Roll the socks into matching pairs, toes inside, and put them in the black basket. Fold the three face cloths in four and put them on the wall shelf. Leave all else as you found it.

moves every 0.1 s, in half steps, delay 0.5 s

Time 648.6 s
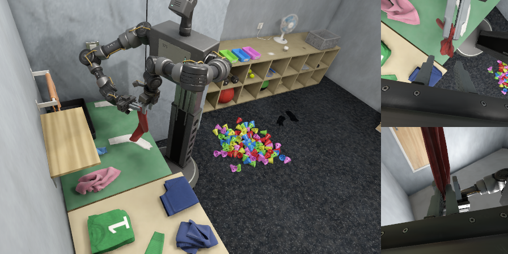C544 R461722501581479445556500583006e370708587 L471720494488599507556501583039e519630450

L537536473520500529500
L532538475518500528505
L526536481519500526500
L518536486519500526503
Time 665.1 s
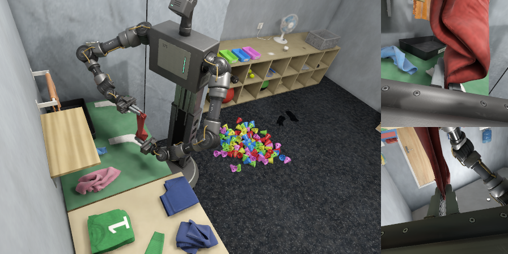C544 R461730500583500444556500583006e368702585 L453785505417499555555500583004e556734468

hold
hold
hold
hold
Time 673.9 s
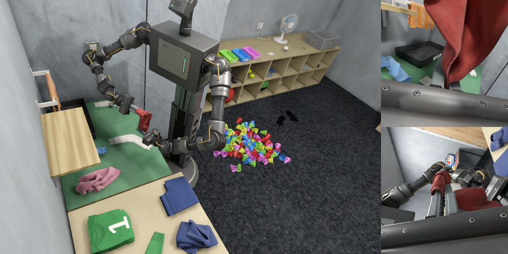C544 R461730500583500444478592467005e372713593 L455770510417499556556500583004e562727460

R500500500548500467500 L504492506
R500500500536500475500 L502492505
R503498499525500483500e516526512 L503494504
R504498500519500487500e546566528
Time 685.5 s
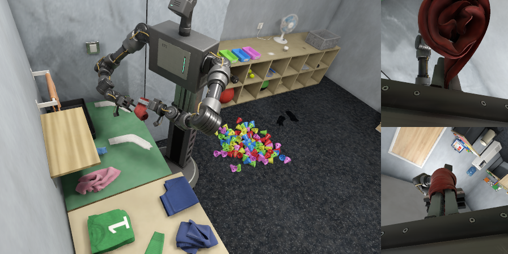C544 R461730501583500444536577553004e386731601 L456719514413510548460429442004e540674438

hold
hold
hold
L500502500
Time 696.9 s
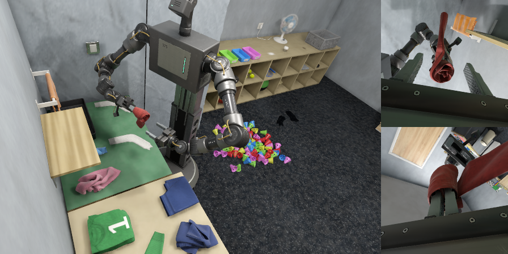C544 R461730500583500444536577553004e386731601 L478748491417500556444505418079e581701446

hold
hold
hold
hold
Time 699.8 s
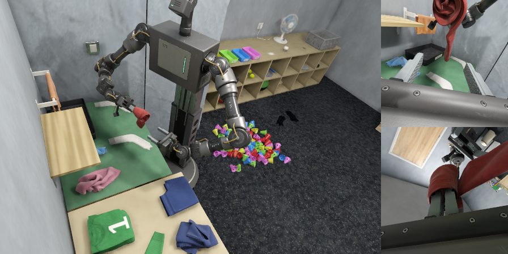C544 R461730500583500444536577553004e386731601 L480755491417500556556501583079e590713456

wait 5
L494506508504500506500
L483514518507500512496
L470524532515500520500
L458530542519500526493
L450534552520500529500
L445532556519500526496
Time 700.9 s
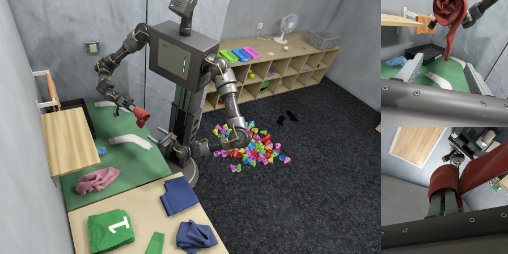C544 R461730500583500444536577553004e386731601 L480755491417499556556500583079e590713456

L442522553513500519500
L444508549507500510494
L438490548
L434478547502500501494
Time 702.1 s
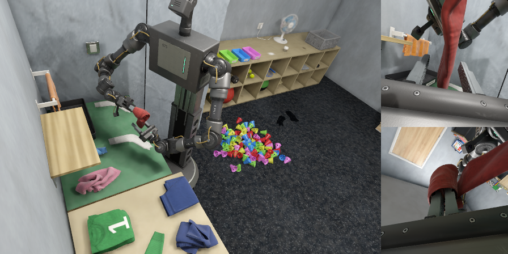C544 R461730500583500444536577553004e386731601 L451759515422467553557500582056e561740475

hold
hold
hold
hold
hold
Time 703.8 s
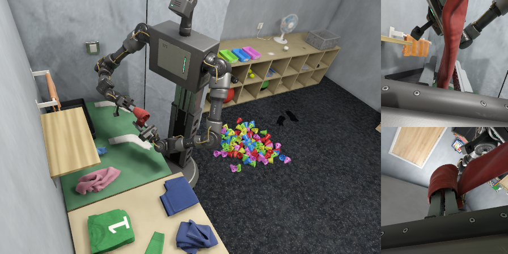C544 R461730500583500444536577553004e386731601 L451759515422467553556500583023e561740475

hold
L499506488492498498500
L500512476484498497500
L500518467478500496500
L499518469479500497500
L492510474481500502500
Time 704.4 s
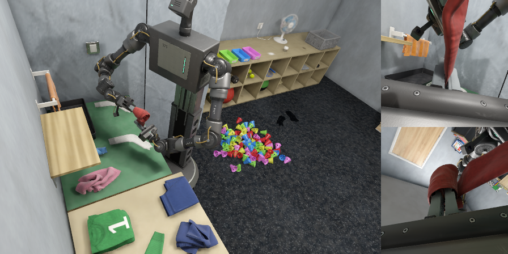C544 R461730500583500444536577553004e386731601 L451759515422467553556500583003e561740475

L490502480481500507500
L486496482482500511500
L487494481482498511500
L486492478479498512500
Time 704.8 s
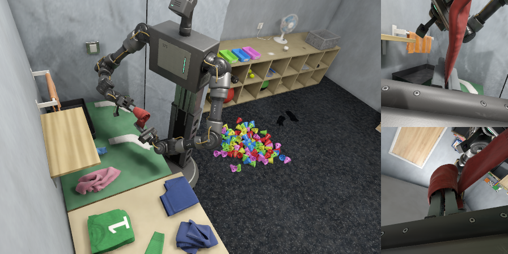C544 R461730500583500444536577553004e386731601 L451761511421474556556508582003e561737472

L485490475478500514500
L483488475475500517500
L483486475475500517500
L482484472472500518500
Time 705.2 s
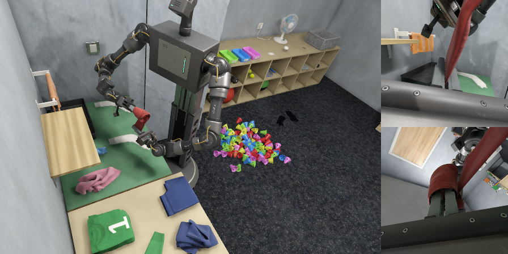C544 R461730500583500444536577553004e386731601 L448762506422478559555521581003e558734468

L482480472472500518500e472468474
L483478475471500520500e473466472
L484476473468498521500
L483474475468498521500
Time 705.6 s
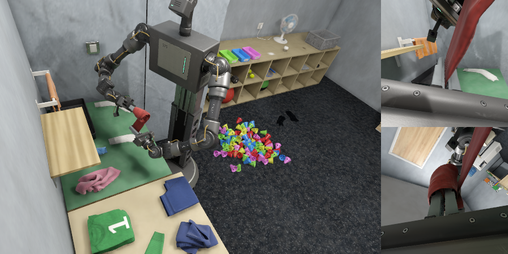C544 R461730500583500444536577553004e386731601 L445760501424480562551539576003e554731465

L485470475468500521500
L488470479468500521500
L489468482468500522500
L490468484468498522500
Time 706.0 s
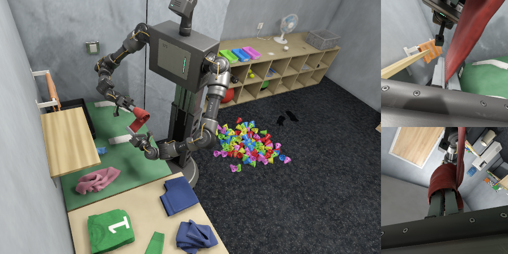C544 R461730500583500444536577553004e386731601 L442756496426483565545560566003e549725460

L490466484466498522500
L493466486466498522500
L494464489465500523500
L495466491468500522500
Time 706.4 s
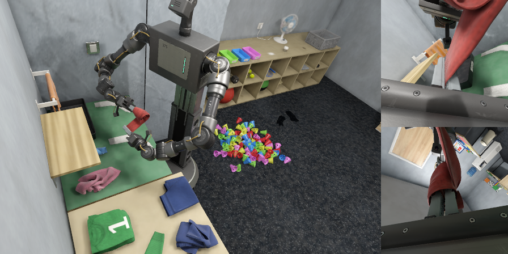C544 R461730500583500444536577553004e386731601 L439750491428487568535579551003e545718455

L497466492468500522500
L498464495468498522500
L501464498468498521500
L502464501468500521500
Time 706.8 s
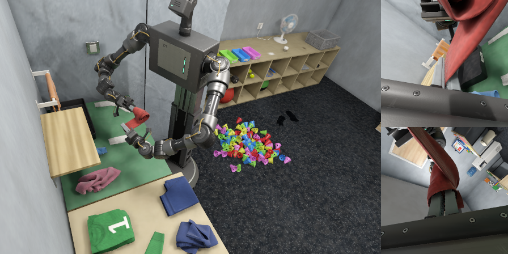C544 R461730500583500444536577553004e386731601 L437743488429492570521593531003e543710450

L504466502470500521500
L504466502470500521500e499454484
L505468504471498520500e500454485
L504470506472498518500
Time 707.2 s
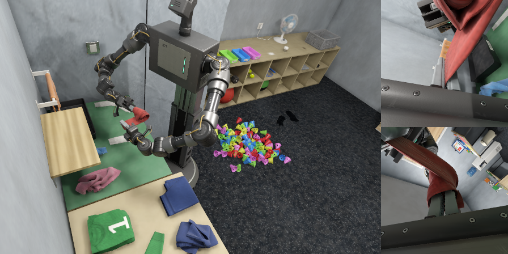C544 R461730500583500444536577553004e386731601 L437736487429498571506599509003e543702445

L506474507475500517500
L507474508476500518500
L507476508477500516500
L507478508479500517500
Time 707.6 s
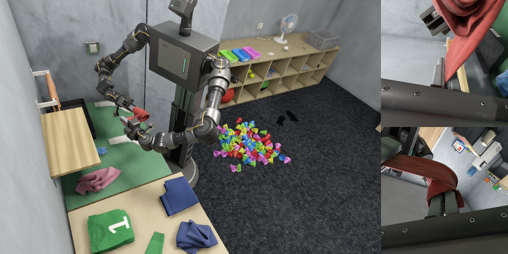C544 R461730500583500444536577553004e386731601 L437730487429502570493599491003e544693442

L507480508480500515500
L507482510482500514500
L505484509484500510500
L504490506490500507500
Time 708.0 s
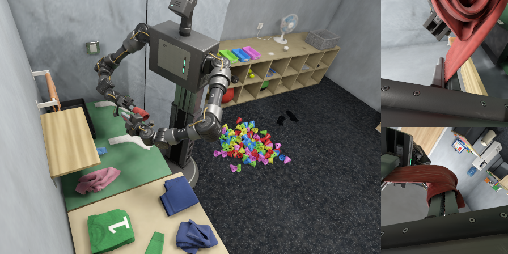C544 R461730500583500444536577553004e386731601 L438724489428506569480594471003e544685439

L502496501
hold
hold
hold
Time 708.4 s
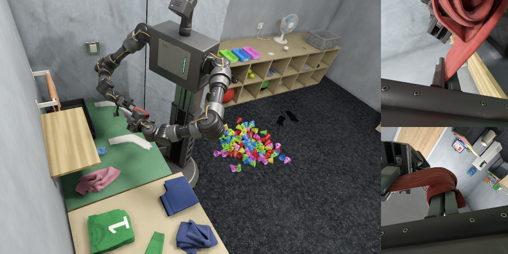C544 R461730500583500444536577553004e386731601 L440721490427508568471586459003e546680438

R500500500500500500500 L501496503496500503500
L503494504493500506500
R500500500497500501500 L506490507487500509500
R502500501496500503500 L508488511481498513500e502476496
R501500503496500503500 L509484513475498517500
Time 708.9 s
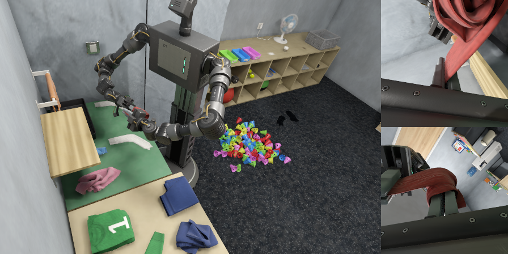C544 R461730500583500444536577553004e386731601 L440720491427509568470585456003e546679437

R501500503496500505500 L512482517471500520500
R499500502494500504500 L514482518469500523500
R500500500494500504500 L516482518467500524500
R500502500493500506500 L514484518468500522500
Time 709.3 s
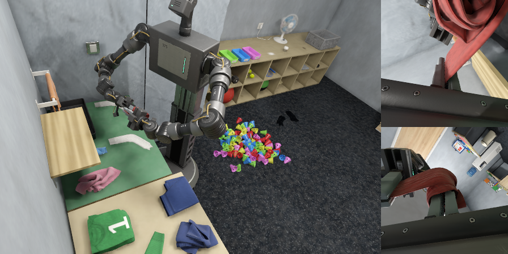C544 R461730500583500444536578552004e386731601 L441719492426510567466580451003e547678437

R502502501493500506500 L514486518468500522500e519496498
R500502500493500506500 L513490519470500521500
R500500500493500506500 L514492518472500522500
R500500500493500506500 L514494518473500520500
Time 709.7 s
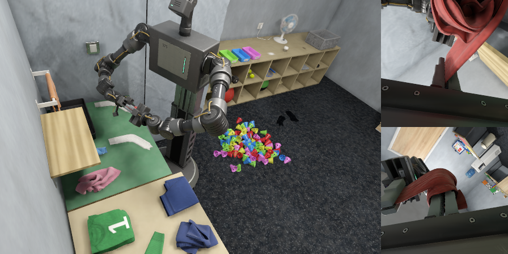C544 R461730500583500444533581549004e386731601 L443715495424512564456563436003e548672436

R500500500490500507500 L514496518473500520500
R500500500489500508500 L515496520470500521500
R500500500489500508500 L515496520470500521500
R500500500488500507500 L517496521470500521500
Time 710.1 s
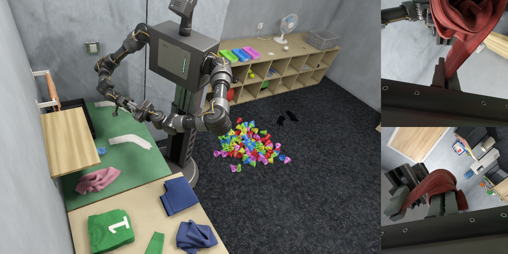C544 R461730500583500444530584544004e386731601 L446713498422514561449541425003e551671436

R500502500487500509500 L516498523472500522500
R500502500484500510500 L516498523472500522500e517526501
R500500500483500512500 L518500524472500522500e519530502
R500500500481500513500 L519504525472500522500
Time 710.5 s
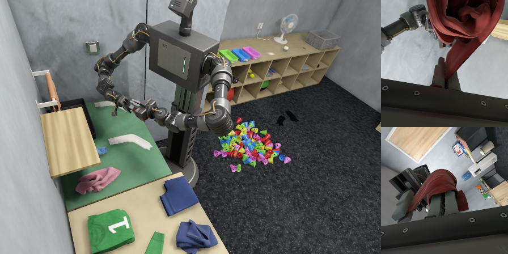C544 R461730500583500444526588539004e385730601 L449712502420515558445517419003e553671436

R500500500477500516500 L522510528471500524500
R500502500474500519500 L521516530471502524500
R498500499473502520500 L522522528472502522500
R498500499471502520500 L519524525475502519500
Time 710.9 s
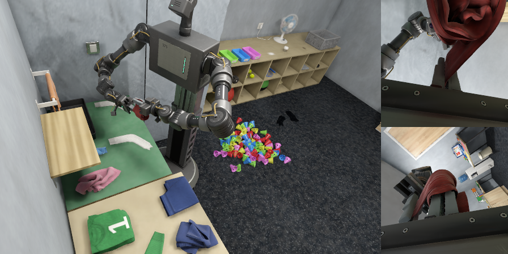C544 R461730501583499444520593529004e385730601 L452712506417514555444492417003e555674436

R500500500470500521500 L517526521478500518500
R500500500470500521500 L511526514484500515500
R498500499470500521500 L507526510489502510500
R499500497468500521500 L504526506492502507500e497520505
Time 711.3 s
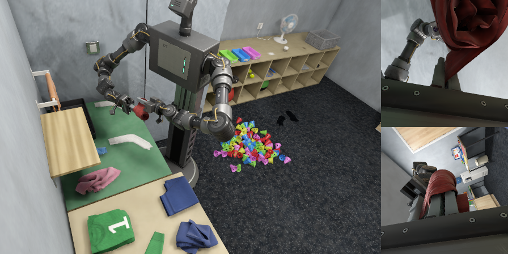C544 R461730501583500444509599513004e385730601 L456714512416511553447467422003e558681437

R499498497468500522500 L503528504494502508500e497522507
R498498499468502521500 L503528504495502506500
R498498499472502518500 L503526504495502506500
R502500501478500514500 L503520504
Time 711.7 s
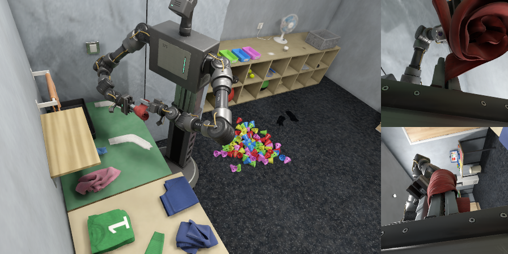C544 R461730501583500444495600493004e384729601 L459720515415508552451451427003e559689439

R501498498484500510500 L501514503
hold
L500504500500500500500
R500498500 L502502501
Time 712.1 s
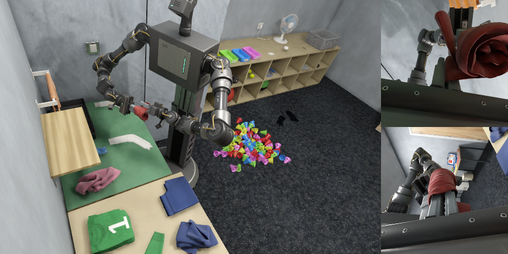C544 R461730501583500444481594472004e383728600 L459725516415506552453445430003e559693440

hold
hold
hold
hold
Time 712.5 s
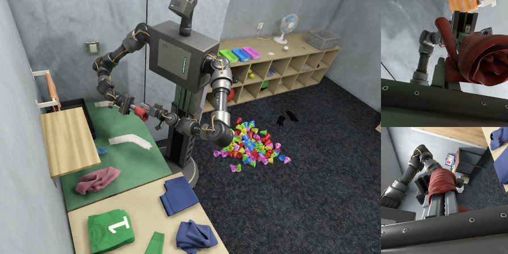C544 R461731500583500444475590463004e383728600 L459727516415505553454444431003e559695441

hold
hold
hold
hold
hold
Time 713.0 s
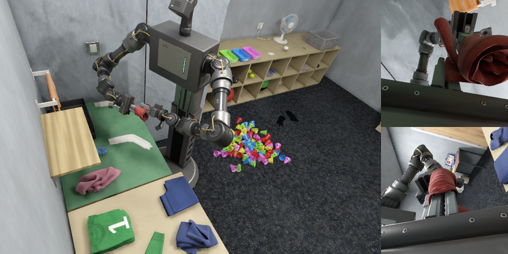C544 R461731501583500444475590463004e383728601 L459727516415505552454444431003e560695441

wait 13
R499498497500500500500 L500502500500500500510
L500502500500500500507
R499496497497500501500 L501502503
R500498500 L501504503501500498507
R502500501496500503500 L500504500
R502500501496500503500 L500506500504500497500
R500498500491500505500 L502510501505502498500
R500500500487500509500 L502518501504502500500
R500500500482500514500 L502526501504502500500
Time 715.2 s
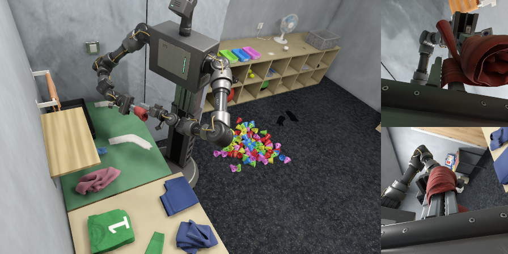C544 R461731500583500444475590463004e383728600 L459727516415505553454444431013e560696441

R500500500480500515500 L501530503506502501500
R500500500478500514500 L502532501508504502500
R500500500479500512500 L502532501508504502500
R500500500482500511500 L503528499506502501500
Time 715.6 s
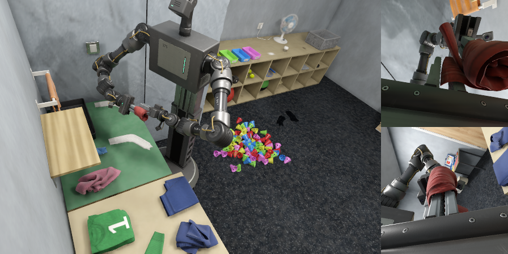C544 R461730500583500444473588460004e383728600 L459729516415505553453446430015e559697441

R502500501486500511500 L504522497506502501500e497510505
L512514493504502500500
R499498502496500503500 L523506489503500499503
R499500502 L537500482504500497500
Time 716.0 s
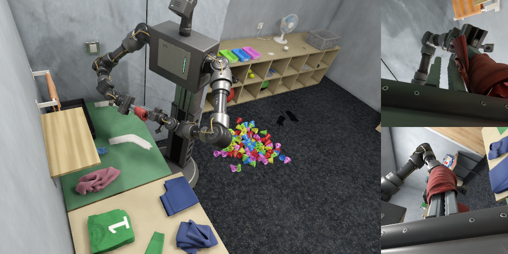C544 R461730500583500444465579449004e383728600 L460734516416502555452448429015e560701443

L549498476504500497503
L551498471
L547500469503500499509e565488502
L540494466504500497500e561486502
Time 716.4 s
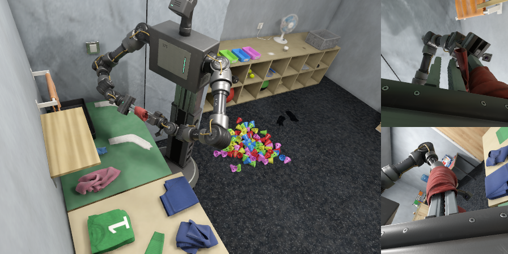C544 R461730500583500444460571442004e383727600 L461739516417499556451451428015e560704445

L536490466504500497509
L529482465504500497500
L521480468505500498514
L508478468504500497500
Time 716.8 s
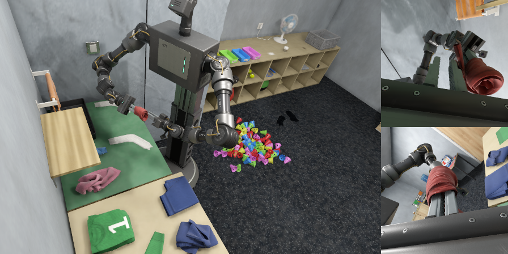C544 R461730500583500444460571441004e383727600 L469739511417500556450454427019e569701444

L496478467504500497515
L483478466504500497500
L474480466503500499516
L473484472503500499500
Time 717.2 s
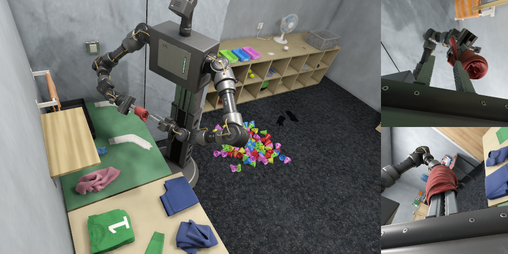C544 R461730500583500444460571441004e383728600 L476738505417500556450456426037e580697444

L479488479
L490492489
L497496496
hold
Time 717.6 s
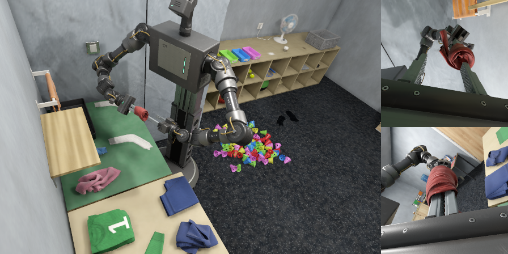C544 R461730500583500444460571441004e383728600 L477733498417500556449459424065e583692443

hold
hold
hold
hold
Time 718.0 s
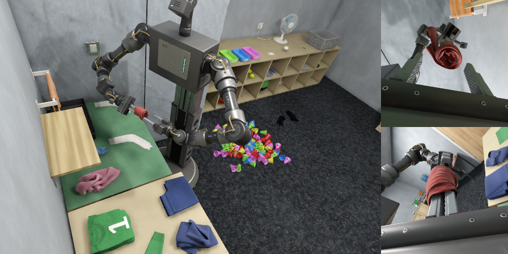C544 R461730500583500444460571442004e383728600 L472730493417500556449460424081e580691442

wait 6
L496502503493500506512
L496504505487500509524
L492506507482500511500e484500497
L490506511482500511507
L482504514488500507500
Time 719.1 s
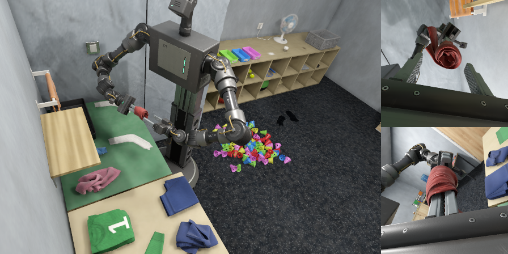C544 R461730500583500444460571442004e383728600 L472730493417500556449460424081e580691442

L477502520
L469498523
L466500526
L468500522
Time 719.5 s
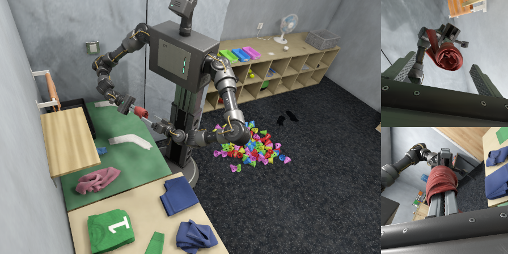C544 R461730500583500444460571442004e383727600 L471731494417500556452450428105e579691442

L474500514500500500485
L484498506
L493498501500500500484
L499498497
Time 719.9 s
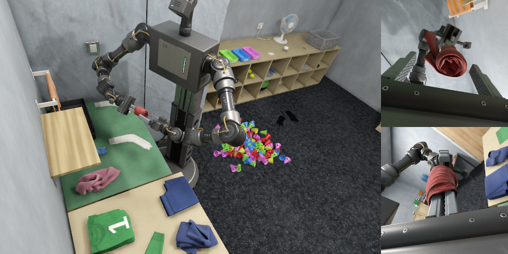C544 R461730500583500444460571442004e383727600 L466731498417500556453447430103e574693441

L499498497500500500490
L499496497500500500490
L498496499500500500494
hold
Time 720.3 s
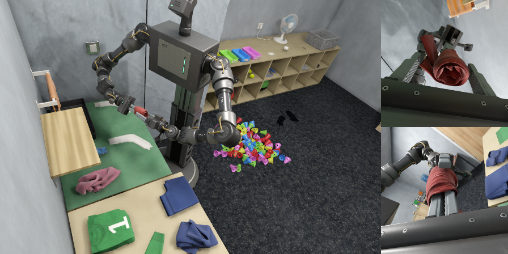C544 R461730500583500444460571442004e383727600 L462731501417500556453447430081e569695441

L500500500
L502500501500500500490
L500500500500500500490
L500500500500500500495
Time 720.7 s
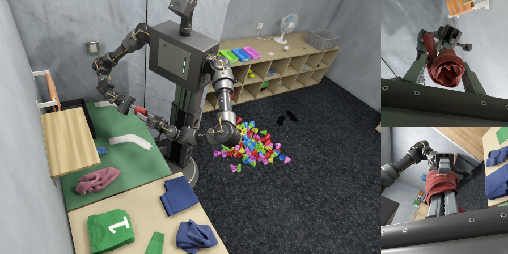C544 R461730500583500444460571442004e383727600 L461731500417500556453447430063e568695441

hold
hold
hold
hold
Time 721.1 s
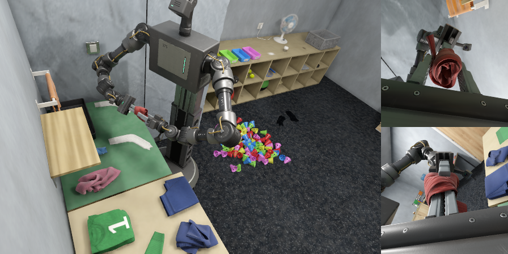C544 R461730501583500444460571441004e383727600 L461731500417500556453447430048e568695441

hold
hold
L502500501500502500497
hold
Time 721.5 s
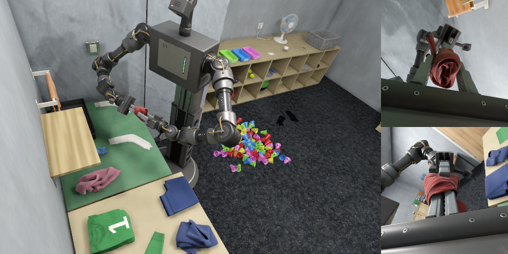C544 R461730501583500444460571441004e383727600 L461731500417500556453447430044e568695441

L499500502500500500497
L499500502
L499500502500500500497
hold
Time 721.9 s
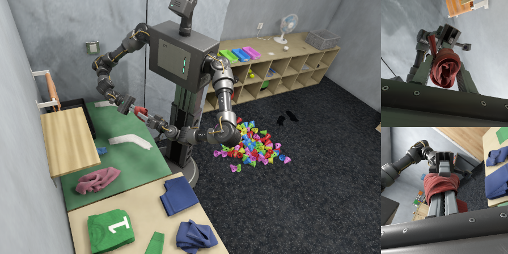C544 R461730501583500444460571441004e383727600 L461731500417500556453447430044e568695441

L501500503500502500497
hold
L499500502500500500497
hold
